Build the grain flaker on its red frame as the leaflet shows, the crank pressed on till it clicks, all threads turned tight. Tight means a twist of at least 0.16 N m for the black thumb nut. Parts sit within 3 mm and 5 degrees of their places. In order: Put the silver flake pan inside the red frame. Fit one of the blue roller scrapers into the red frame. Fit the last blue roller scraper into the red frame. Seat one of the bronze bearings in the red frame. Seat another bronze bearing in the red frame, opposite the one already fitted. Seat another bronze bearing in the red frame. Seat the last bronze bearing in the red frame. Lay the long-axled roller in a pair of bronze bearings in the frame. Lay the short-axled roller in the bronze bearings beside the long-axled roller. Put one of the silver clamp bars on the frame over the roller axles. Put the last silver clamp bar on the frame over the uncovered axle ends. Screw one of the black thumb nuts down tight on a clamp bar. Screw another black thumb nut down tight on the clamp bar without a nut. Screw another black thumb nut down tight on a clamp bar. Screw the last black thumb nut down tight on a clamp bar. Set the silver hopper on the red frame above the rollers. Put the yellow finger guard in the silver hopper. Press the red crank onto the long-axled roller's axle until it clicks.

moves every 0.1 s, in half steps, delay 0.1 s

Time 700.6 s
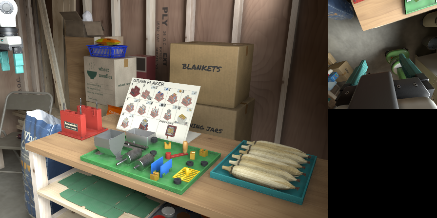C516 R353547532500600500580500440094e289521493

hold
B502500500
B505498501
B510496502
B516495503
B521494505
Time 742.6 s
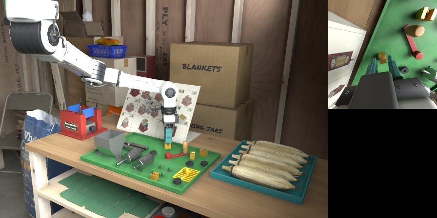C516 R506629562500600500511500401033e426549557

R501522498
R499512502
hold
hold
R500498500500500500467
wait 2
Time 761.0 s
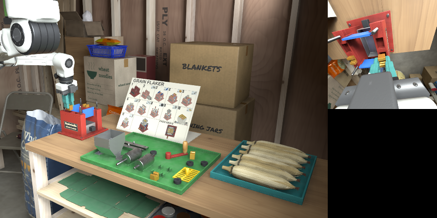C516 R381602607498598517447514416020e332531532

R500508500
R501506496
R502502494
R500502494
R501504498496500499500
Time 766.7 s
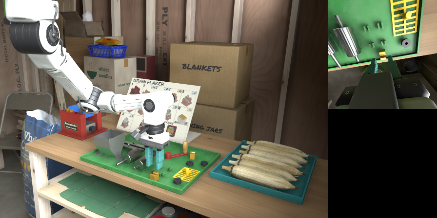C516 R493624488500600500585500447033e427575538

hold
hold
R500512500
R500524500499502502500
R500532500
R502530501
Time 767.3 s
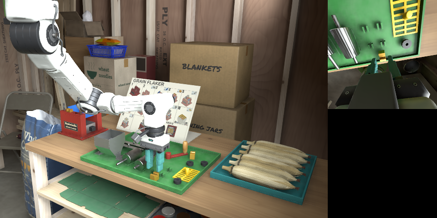C516 R493626488500600500584500446033e426576537

R500528500
R500522500e496502501
R500514500
hold
hold
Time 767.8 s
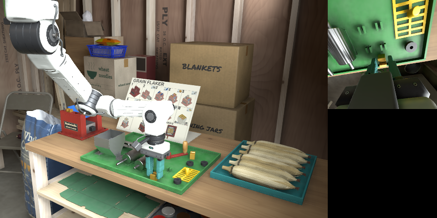C516 R493633488500600500584500446033e425577536

R500498500500500500467
hold
hold
hold
hold
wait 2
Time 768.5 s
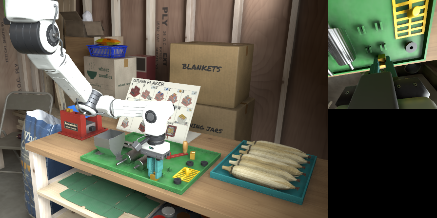C516 R493633488500600500584500446020e425577536

hold
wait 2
R498478499
R497456503500502500500
R488434521500506500500
R474424540502512501500e493448554
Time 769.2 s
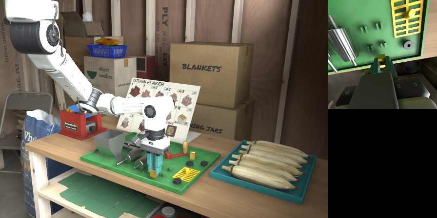C516 R493627489500600500584500445020e426576537

R459428563501520502500e476426574
R448444579501526504500e452428572
R441458589501530504500e429440559
R440468593503532505500e417444551
R439474595503532503500e413442541
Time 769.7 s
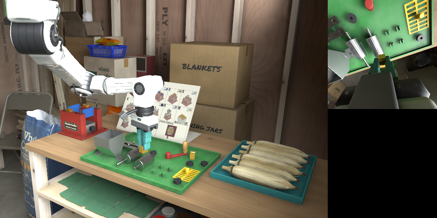C516 R480612508498600501570502429020e416561552

R439476597503530503500e411442535
R437476596503530505500e409442528
R437476594503532505500e413440521
R439476595503532503500e413440514
R439476595503530503500e414438508
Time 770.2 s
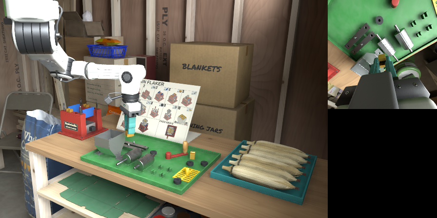C516 R464606532496600505547506412020e393546561

R439476597503530503500
R439476595503530505500
R439476595503532505500e425464487
R439474595503532503500
R437474594503532503500
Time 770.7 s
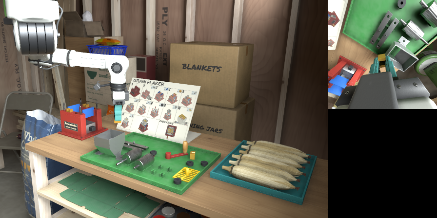C516 R448600557495600508521509403020e372532560

R439476595503530503500
R439476595503530503500
R439476595503532503500
R439474595503532503500e462484481
R439476595503532503500e467510478
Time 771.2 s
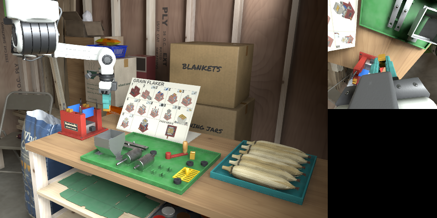C516 R432594582495599512493512401020e357523555

R439476595503532503500e474508482
R440476593503532503500
R441478595503532503500e488496492
R439484595503530503500e495512494
R441500589503528503500
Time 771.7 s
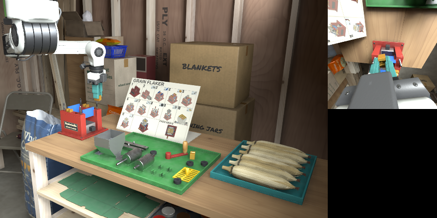C516 R416588607497599515465513407020e351523552

R448518581503528503500
R461544564503522503500
R473560542503514503500
R486558521502508501500
R496546507
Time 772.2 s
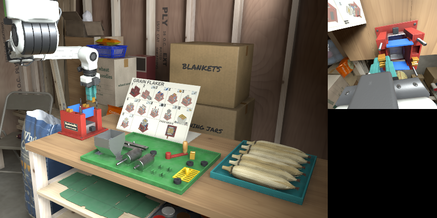C516 R405597624498598517448513416020e353528552

R502526501
hold
R500500500
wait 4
R500502500
R500506500498500499500
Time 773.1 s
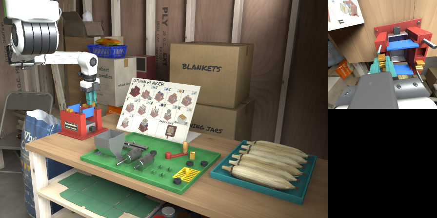C516 R405602624498598517447514416020e354532551

R500508500
R500508500
R499504496
R500502492
R502502494e498496499
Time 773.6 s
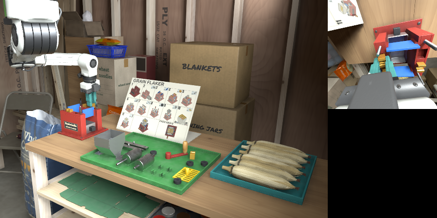C516 R405604624498599517447513416020e354533551

R501504498496502499500e503496503
R499508502486502498500
R498512506478500498500
R499514504477500500500
R499512502482500499500
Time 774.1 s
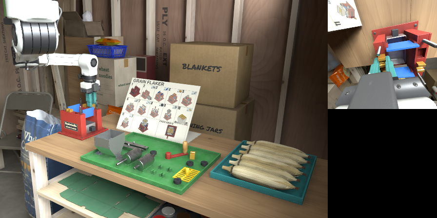C516 R405606625500600506447505415020e358533553

R500506500490500499500
R500506500
hold
hold
R500500500500500500510
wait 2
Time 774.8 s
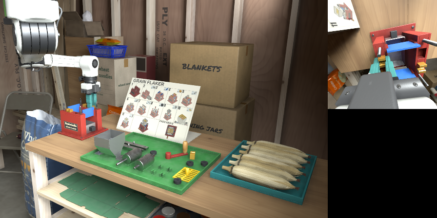C516 R405607625500600500447500415020e362534556

hold
hold
hold
R500496500
R500478500
R502456499
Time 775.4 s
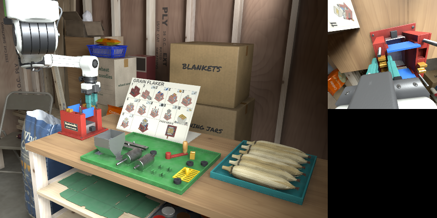C516 R405607625500600500447500415030e362534556

R511432491500502500500
R526418481500508500503e486456504
R552428463500514500500e494462507
R573452448498520499500e504474507
R587482438498524499500
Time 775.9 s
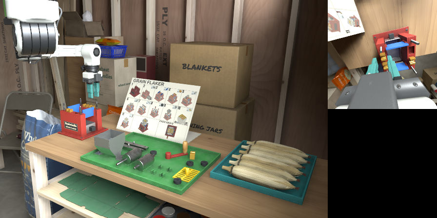C516 R410591621500600500443500418030e360526556

R587502436500524500500
R590518434500524500500
R589522436498524499500
R590524434498526499500e541512516
R589524436500526500500
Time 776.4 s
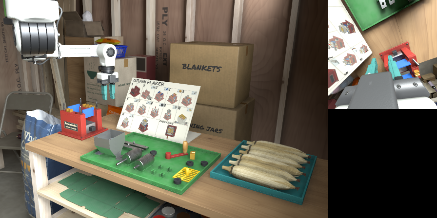C516 R433592605500600500426500432033e365528559

R589522436500526500500
R589524436500524500500
R589524436500524500500
R589524436500524500500e565512515
R589522436500524500500e567508513
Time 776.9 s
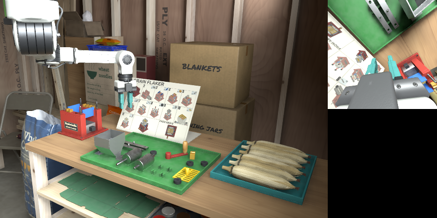C516 R457598588500600500413499451033e379532563

R589522436501524498500e574514509
R588524434498526499500e576516505
R587524436500526500500e580514502
R589522436500524500500e584514499
R589522436501524498500e585512495
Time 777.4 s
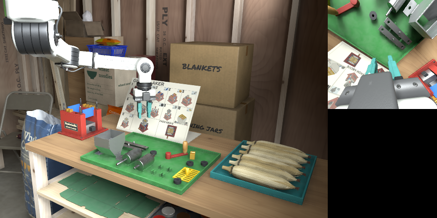C516 R480604571499600500404499472033e399535565

R589524436501524498500
R589522436500524500500
R589522436500524500500
R589522436501524498500
R587524436501526498500e592508470
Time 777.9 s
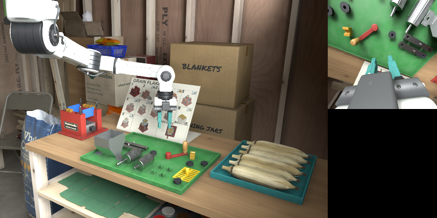C516 R504610555499600500400499493033e423539562

R587522436500526500500e594504465
R584520439500524500500e589504459
R579520444501520498500e581506457
R560516457501516498500
R540510470501512498500
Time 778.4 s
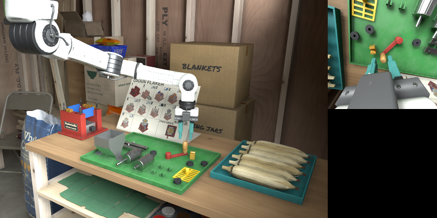C516 R526617539499600500401499515033e446541552

R521504485
hold
R500500500500500500500
hold
hold
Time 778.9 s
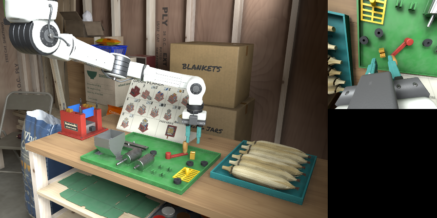C516 R531618535500600500402500520033e452542548

R500520500
R499542502500498500500
R499556502
R499554502
R500546500
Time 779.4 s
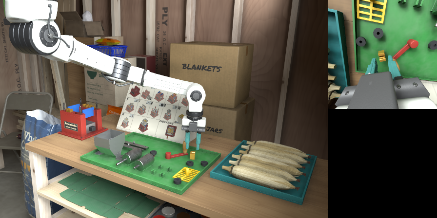C516 R531627535499600500402500519033e453545546

R501534498
R500518500
hold
hold
R500498500500500500467
hold
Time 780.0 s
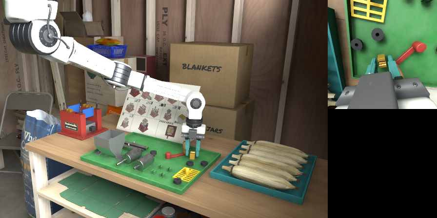C516 R531633535500600500402500519033e453549544

hold
hold
R500500500
hold
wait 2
R500480500e495484509
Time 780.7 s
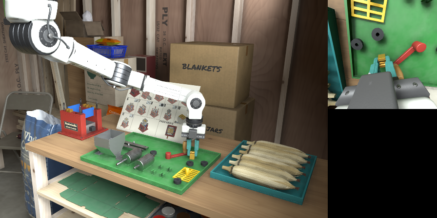C516 R531633535500600500402500519020e453549544

R498456501e493474519
R490426505501498498500e482462532
R477410508500494500500
R455408520502488501500
R433420531502484501500
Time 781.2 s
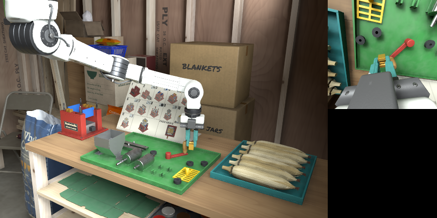C516 R529620536501600500402500518020e450542550

R416438540502480499500
R406454544502476499500e403478547
R401468546502474499500e397484539
R397476547502474499500e396490530
R395480547502474499500e391492523
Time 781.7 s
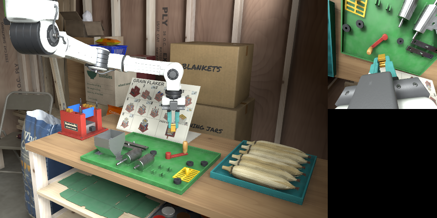C516 R508605546502600503400502499020e427536562

R397482547502474499500e393490517
R397480547502476501500e393488511
R397480547502476501500e391488504
R397480547502474499500e393488496
R397482547504474499500e393488490
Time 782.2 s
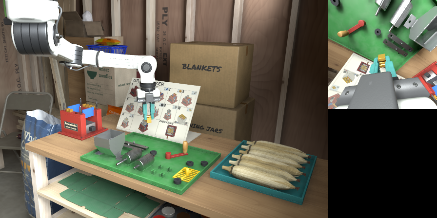C516 R481600559502600506403504477020e398533566

R397480547504474499500e397488483
R399480548502474499500e398486477
R399480548502476499500e404484472
R397480547502476499500e406484466
R397480547502474499500e409482463
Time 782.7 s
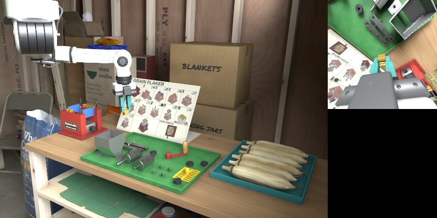C516 R454595571502599510411506455020e371530561

R397480547504474499500
R399480548504476499500
R399480548504476499500
R397480547502474499500
R397480547502474499500e439484453
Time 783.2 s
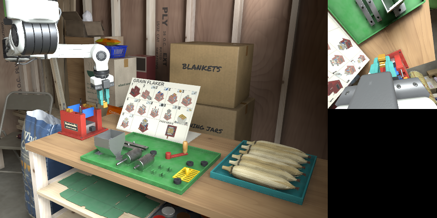C516 R427590583501599513423509436020e349526549

R397484547502474499500e441484452
R399490548504476499500e451490454
R404506545504476499500e462502460
R414522540504478499500e471514464
R433546529502484499500e481524472
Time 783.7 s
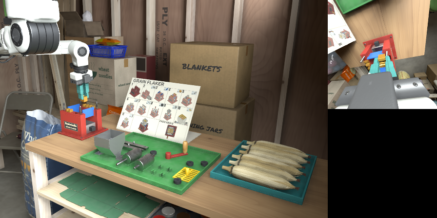C516 R401588596499599516440512421020e335524537

R455560518502490499500e491530481
R476558510502494501500
R491544504
R498524501
hold
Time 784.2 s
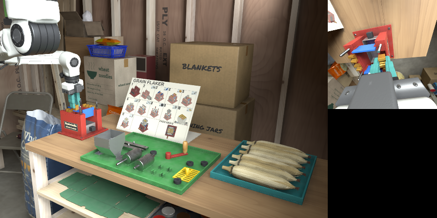C516 R390601600498598517447514416020e333531533

hold
hold
hold
R500500500499500498500
R500504500
R500508500498500499500
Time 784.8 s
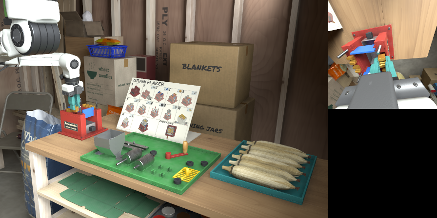C516 R390602601499599517448514416020e333532533

R502508501
R501506496
R502502494
R500502494
R501504498496500499500
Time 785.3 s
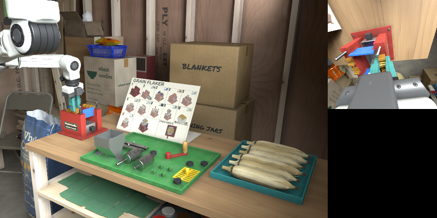C516 R390604600499599516447513416020e333533533

R499506502486500498500
R501510504478502498500
R501514504478502498500
R499514502480500498500
R500508500
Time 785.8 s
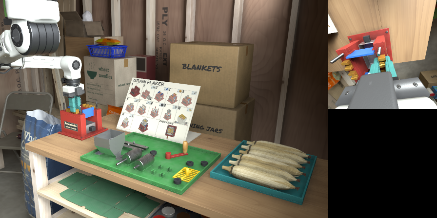C516 R390606601501600502447503415020e337534536

R500506500
hold
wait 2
R500500500500500500510
hold
hold
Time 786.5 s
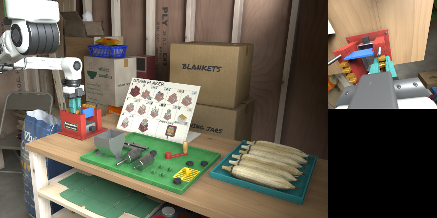C516 R390607601501600499447500415020e339535538

hold
hold
hold
R501488498
R501470498
R511450491500500500540
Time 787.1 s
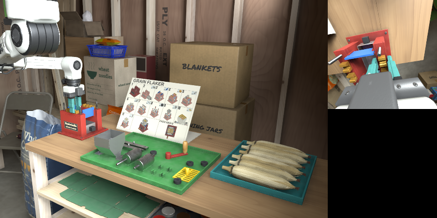C516 R390606601501600499447500415030e339535538

R529438473500500500540e493464504
R549444452500500500540
R566464436500500500540
R575486428500500500540
R580500425498500499540e515510513
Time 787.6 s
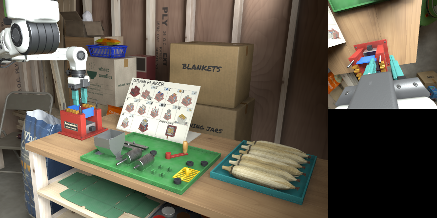C516 R402594590501600500447500415046e337529538

R580508423498500499540e522510519
R580510425500500500535
R578512425
R578512425
R580512425
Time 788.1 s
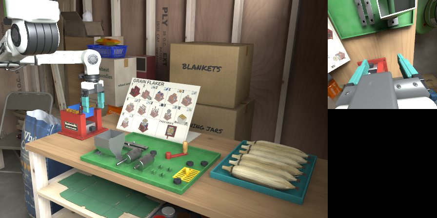C516 R422596571501600500447500415088e343532543

R580510423
R579510423500502500500e567522536
R578510425e570520537
R580512425
R580512425
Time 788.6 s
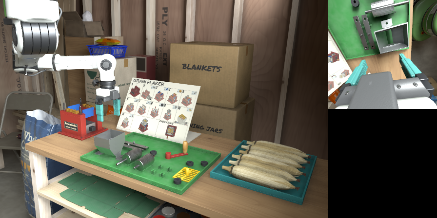C516 R443599551501600500447500415094e358539552

R578514425
R578516425
R572522431
R563530439
R546534455
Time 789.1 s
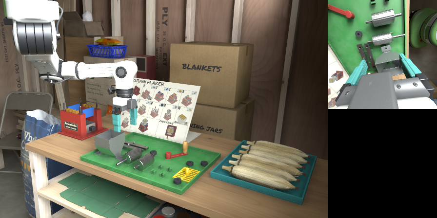C516 R463604532501600500447500415094e382548558

R529534471
R514526487
R506514495
R501502498500500500500
hold
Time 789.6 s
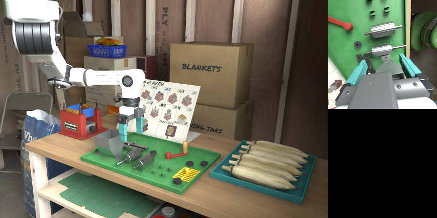C516 R468610527501600500447500415094e391554557

hold
R501516502
R501536502
R500556500e501516490
R500564500
R500558500502500501500
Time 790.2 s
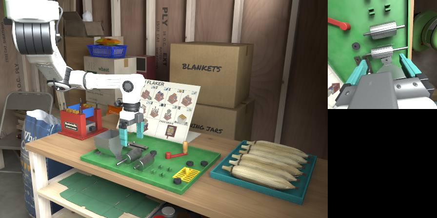C516 R469617527500600500447500415094e391556556

R500544500
R500532500500500500500
R500526500
R498516499
hold
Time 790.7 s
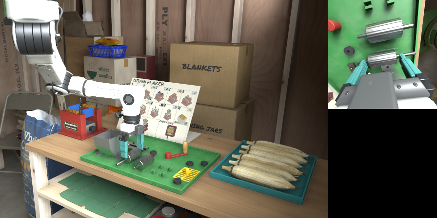C516 R469629527500600500447500415094e391560553

hold
R501498498500500500460
R500498500500500500460
R500500500500500500460
R500500500
R501500498500500500460
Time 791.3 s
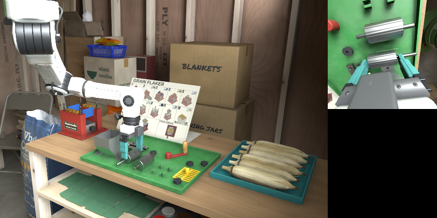C516 R468629527500600500447500415083e390560553

R501498498500500500460
R500498500500500500490
R500498500500500500490
R500498500500500500490
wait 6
R502498499
hold
hold
R501478498
R500454500
R496424505
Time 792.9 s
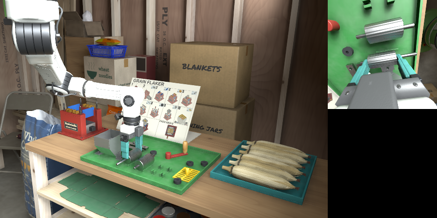C516 R469629527500600500447500415078e391560553

R493402510
R481394522
R470400533
R456414550
R447430562502500499500
